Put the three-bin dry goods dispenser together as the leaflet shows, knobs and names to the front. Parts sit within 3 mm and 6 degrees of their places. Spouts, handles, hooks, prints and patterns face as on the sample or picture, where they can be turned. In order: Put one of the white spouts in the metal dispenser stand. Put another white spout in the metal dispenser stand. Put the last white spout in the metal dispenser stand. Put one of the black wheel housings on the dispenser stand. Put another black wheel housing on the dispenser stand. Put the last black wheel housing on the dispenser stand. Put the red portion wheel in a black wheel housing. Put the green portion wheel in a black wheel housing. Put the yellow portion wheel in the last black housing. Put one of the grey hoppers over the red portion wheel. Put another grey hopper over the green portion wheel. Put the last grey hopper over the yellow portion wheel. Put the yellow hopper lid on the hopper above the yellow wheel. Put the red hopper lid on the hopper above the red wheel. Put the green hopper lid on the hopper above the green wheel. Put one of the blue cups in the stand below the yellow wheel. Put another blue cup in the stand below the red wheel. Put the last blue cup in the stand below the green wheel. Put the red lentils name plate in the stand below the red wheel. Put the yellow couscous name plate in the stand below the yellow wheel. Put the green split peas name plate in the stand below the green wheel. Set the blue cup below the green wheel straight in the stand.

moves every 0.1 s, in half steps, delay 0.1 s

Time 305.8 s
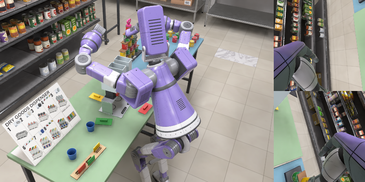C538 R495731693495592538401500487039t515510625i515583626m506544574r490540566e593691663 L413726637447578468531482407057t515502624i514405626m507456574r490460566e432697559

L425556490490510522500
L458536493494510513500
L487514498
hold
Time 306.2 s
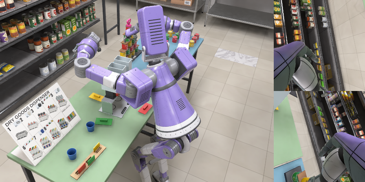C538 R495731693495592538401500487039t515510625i515583626m506544574r490540566e593691663 L399735635436568465530480407057t515502624i514405626m507456574r490460566e430701556

hold
hold
hold
L494520490502520499500
L491538477502542499500
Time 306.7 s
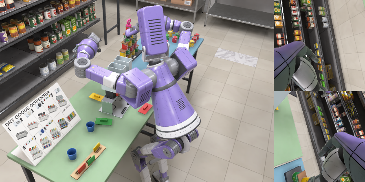C538 R495731693495592538401500487039t515510625i515583626m506544574r490540566e593691663 L400735635435568467528481406057t515502624i514405626m507456574r490460566e428702553

L500542469504552495500e470522410
L514536470505554490500
L525530473504556488500
L529526475502556485500
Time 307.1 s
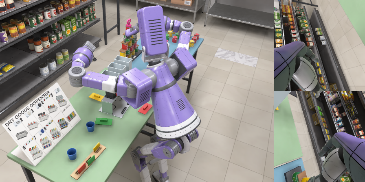C538 R495731693495592538401500487039t515510625i515583626m506544574r490540566e593691663 L402744630431573499484484403057t515502624i514405626m507456574r490460566e423708534

L532526476500556481500
L535524476497556480500
L536522478496556482500
L536522478493556481500
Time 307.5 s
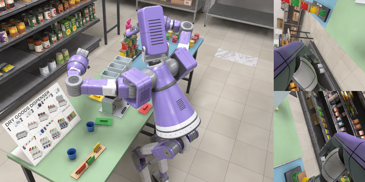C538 R495731693495592538401500487039t515510625i515583626m506544574r490540566e593691663 L410750625447581525443487419057t515502624i514405626m507456574r490460566e423711522

L537524480491556482500
L538524481491554482500e500512504
L538526481489556483500
L536528482486556485500
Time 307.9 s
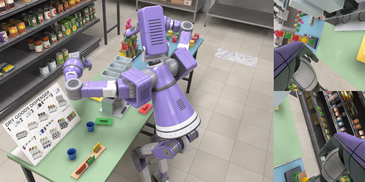C538 R495731693495592538401500487039t515510625i515583626m506544574r490540566e593691663 L419755621471588536414492450057t515502624i514405626m507456574r490460566e423714523

L536530482485558488500
L534530483485556491500
L537536484483558492500
L537540484484556493500e507510557
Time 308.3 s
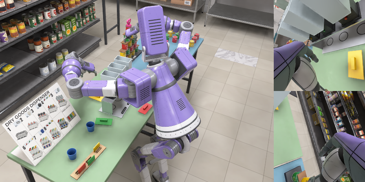C538 R495731693495592538401500487039t515510625i515583626m506544574r490540566e593691663 L427762618491593535401496486057t515502624i514405626m507456574r490460566e424718533

L534544486485554495500e510510555
L529552487487552498500e511516556
L524568490490546499500e513524548
L513576494497534499500
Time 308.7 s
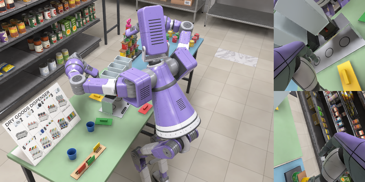C538 R495731693495592538401500487039t515510625i515583626m506544574r490540566e593691663 L435775614508597524405500531057t515502624i514405626m507456574r490460566e426722544

L505580497502524499500
L502578499503518498500
L500558500502510499500
L500536500501504502500
